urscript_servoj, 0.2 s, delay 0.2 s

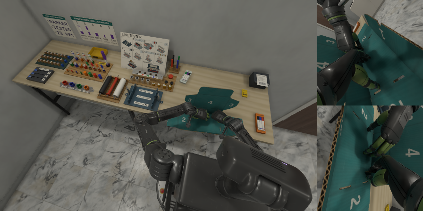R joints 29 26 -45 109 24 -69 -22, 488 -78 821, 41 -24 -88, 43 90 -5, 0, tips 15 40 123, 20 52 125, 5 52 125, -13 51 122, -28 51 109. L joints 50 37 -68 102 65 -52 -35, 458 47 817, 27 0 -96, -7 100 -2, 89, tips 15 5 124, 21 -99 125, 4 -98 125, -13 -99 122, -28 -98 106. Torso joints 414. Base. Camera -34 202 1783, 47 15 -87, 27 -96 -2
servoj([0.5030, 0.4544, -0.7923, 1.9103, 0.4269, -1.1976, -0.3796]) # right
rq_move(255) # right
set_thumb([0.015, 0.040, 0.123]) # right
set_index([0.020, 0.052, 0.125]) # right
set_middle([0.005, 0.052, 0.125]) # right
set_ring([-0.013, 0.051, 0.122]) # right
set_little([-0.028, 0.051, 0.109]) # right
servoj([0.8649, 0.6403, -1.1881, 1.7855, 1.1354, -0.9046, -0.6053]) # left
rq_move(19) # left
set_thumb([0.015, 0.005, 0.124]) # left
set_index([0.021, -0.099, 0.125]) # left
set_middle([0.004, -0.098, 0.125]) # left
set_ring([-0.013, -0.099, 0.122]) # left
set_little([-0.028, -0.098, 0.106]) # left
set_torso([0.414])
set_base([0.000, 0.000, 0.0000])

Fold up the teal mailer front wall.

servoj([0.4440, 0.4478, -0.8028, 1.8929, 0.3241, -1.1231, -0.3397]) # right
set_thumb([0.020, 0.073, 0.106]) # right
set_index([0.020, 0.035, 0.116]) # right
set_middle([0.005, 0.042, 0.120]) # right
set_ring([-0.012, 0.045, 0.120]) # right
set_little([-0.027, 0.049, 0.109]) # right
servoj([0.8401, 0.6436, -1.1934, 1.7557, 1.1568, -0.8693, -0.6462]) # left
rq_move(59) # left
set_thumb([0.020, -0.005, 0.126]) # left
set_index([0.022, -0.093, 0.126]) # left
set_little([-0.028, -0.099, 0.106]) # left
set_base([0.000, 0.000, 0.0001])
